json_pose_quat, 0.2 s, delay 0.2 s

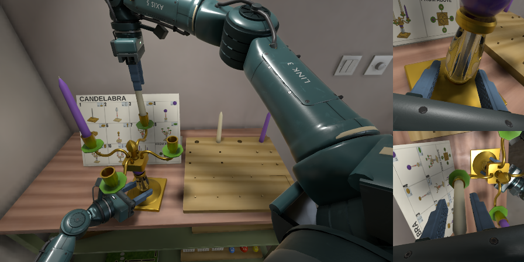R 591 -195 373, 0 0 -100, -87 50 0, 35. L 502 -107 44, 28 -90 -33, -96 -29 0, 54. Base. Head -35 37. Camera 99 -50 567, 65 -46 -61, -58 -81 0
{"right": {"position": [0.591, -0.195, 0.373], "rotation": [0.001, -0.500, 0.866, 0.001], "gripper": 0.035}, "left": {"position": [0.502, -0.107, 0.044], "rotation": [0.344, 0.654, -0.486, 0.467], "gripper": 0.054}, "base": [0.000, 0.000, 0.000], "head": [-0.619, 0.651]}

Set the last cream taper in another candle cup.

{"right": {"position": [0.565, -0.263, 0.376], "rotation": [0.002, -0.516, 0.856, 0.000]}, "left": {"position": [0.501, -0.106, 0.038], "rotation": [0.342, 0.658, -0.488, 0.461]}}
